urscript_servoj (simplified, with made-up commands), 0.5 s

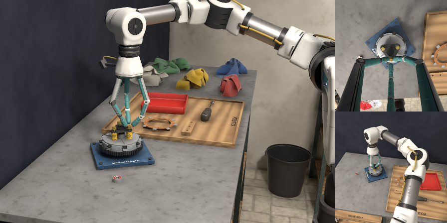R joints 119 15 -111 67 -65 85 -7, 637 7 114, 0 0 -100, -59 -81 0, 15, tips 0 -14 199, 12 7 199, -12 6 199. Torso joints 254. Base. Camera 274 1241 609, 18 -92 -34, -98 -20 2
servoj([2.0774, 0.2682, -1.9329, 1.1642, -1.1354, 1.4902, -0.1255])
rq_move(233)
set_thumb([0.000, -0.014, 0.199])
set_index([0.012, 0.007, 0.199])
set_middle([-0.012, 0.006, 0.199])
set_torso([0.254])
set_base([0.000, 0.000, 0.0000])

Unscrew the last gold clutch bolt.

servoj([2.1344, 0.2438, -2.0570, 1.1725, -1.0331, 1.4220, 1.1657])
set_middle([-0.012, 0.007, 0.199])
set_torso([0.257])
set_base([0.000, 0.000, -0.0001])
